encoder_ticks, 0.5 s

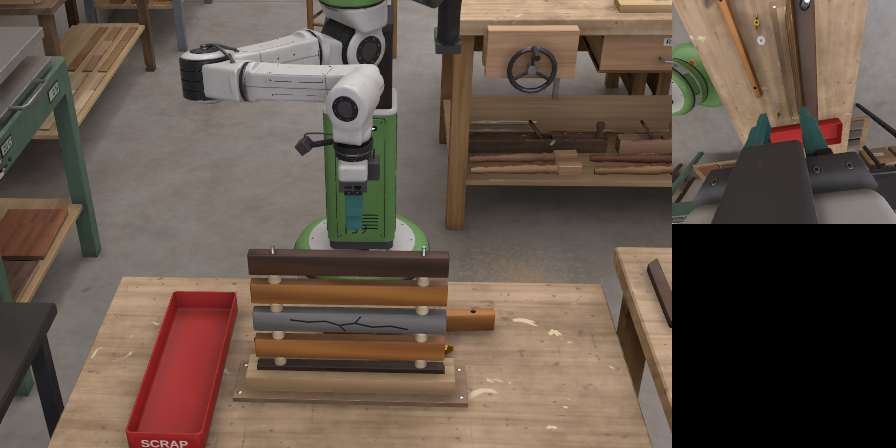R joints 51 95 -80 123 99 -95 -18, 785 20 1104, 0 0 -100, 100 1 0, 43. Torso joints 454. Base. Camera 2205 86 1967, -85 -6 -53, -6 100 -2
2627,3126,1133,3445,3179,965,1848,43,454,0,0,2048

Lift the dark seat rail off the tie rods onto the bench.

2596,3069,1047,3350,3078,1003,1775,43,452,0,0,2048
